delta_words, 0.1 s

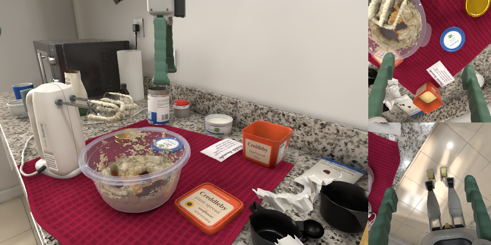R -107 -5 46, 0 100 0, -8 0 -100, 124. L -42 94 538, 0 100 0, 7 0 100, 124. Camera 327, 0 37 93, 100 1 0

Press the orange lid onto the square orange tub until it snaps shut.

L right 0
